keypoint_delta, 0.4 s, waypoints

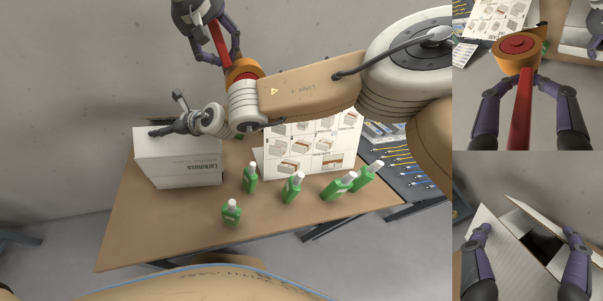R -175 303 393, -68 44 58, 65 0 76, 126, tips 0 -72 146, 0 71 146. L -5 121 406, 40 79 47, -89 46 -3, 15, tips 0 15 145, 0 -17 147. Base. Head 4 48. Camera 565, 0 75 67, 100 0 0

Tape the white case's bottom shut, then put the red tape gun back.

R502547498501492506495493499t500501500 L500549500513494500489506499t500470483i500546465 B500500499
